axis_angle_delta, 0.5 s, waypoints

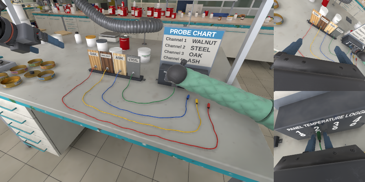R 841 16 960, 77 -3 -63, -4 -100 0, 26. L 511 508 1213, 81 2 -59, 18 -96 22, 110. Camera 143 32 1376, 77 25 -59, 31 -95 0

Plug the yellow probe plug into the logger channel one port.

right position: -5.5 -5.7 1.6; rotation: 0.26 0.09 0.96 0.5; gripper: 3.0
left position: 0.0 0.0 0.0
